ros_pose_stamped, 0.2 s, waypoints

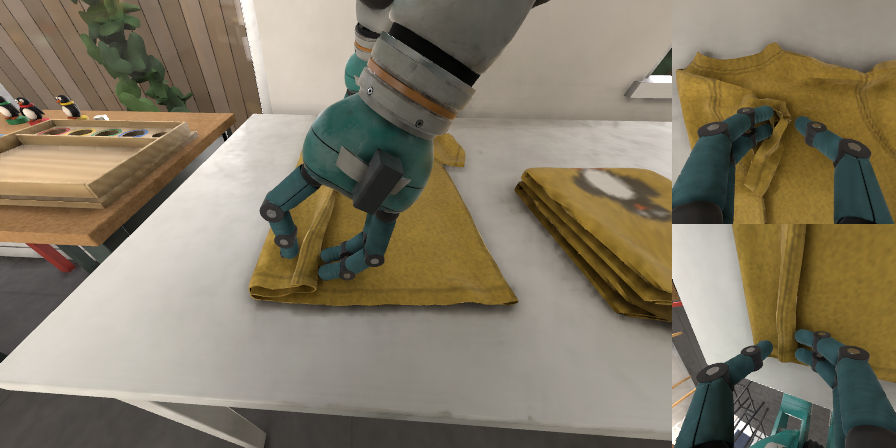R 341 37 35, 0 42 -91, 0 -91 -42, 24, tips 0 -21 145, 12 20 147, -12 20 146. L 677 -34 35, 37 -3 -93, -24 -97 -7, 24, tips 0 21 145, 12 -20 146, -12 -20 146. Base. Head 3 42. Camera 188 4 213, 74 4 -67, 5 -100 0
right_pose: {position: {x: 0.3406, y: 0.0369, z: 0.0351}, orientation: {x: -0.976, y: 0.001, z: 0.002, w: 0.216}}
right_gripper: {position: 0.0243}
right_thumb: {thumb_x: 0.0000, thumb_y: -0.0212, thumb_z: 0.1453}
right_index: {index_x: 0.0115, index_y: 0.0204, index_z: 0.1471}
right_middle: {middle_x: -0.0115, middle_y: 0.0200, middle_z: 0.1464}
left_pose: {position: {x: 0.6766, y: -0.0335, z: 0.0354}, orientation: {x: -0.974, y: 0.125, z: -0.189, w: 0.010}}
left_gripper: {position: 0.0237}
left_thumb: {thumb_x: 0.0000, thumb_y: 0.0209, thumb_z: 0.1454}
left_index: {index_x: 0.0115, index_y: -0.0198, index_z: 0.1462}
left_middle: {middle_x: -0.0115, middle_y: -0.0200, middle_z: 0.1464}
base: {forward: 0.0000, left: 0.0000, turn_left: 0.000}
head: {pan: 0.054, tilt: 0.735}

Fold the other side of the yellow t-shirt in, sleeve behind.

right_pose: {position: {x: 0.3416, y: 0.0185, z: 0.0409}, orientation: {x: -0.981, y: 0.001, z: 0.001, w: 0.195}}
right_gripper: {position: 0.0240}
right_thumb: {thumb_x: 0.0000, thumb_y: -0.0211, thumb_z: 0.1452}
right_index: {index_x: 0.0115, index_y: 0.0205, index_z: 0.1469}
right_middle: {middle_x: -0.0115, middle_y: 0.0197, middle_z: 0.1463}
left_pose: {position: {x: 0.6725, y: -0.0492, z: 0.0425}, orientation: {x: -0.973, y: 0.117, z: -0.197, w: -0.010}}
left_gripper: {position: 0.0235}
left_thumb: {thumb_x: 0.0000, thumb_y: 0.0208, thumb_z: 0.1455}
left_middle: {middle_x: -0.0115, middle_y: -0.0197, middle_z: 0.1463}
base: {forward: 0.0001, left: 0.0000, turn_left: 0.000}
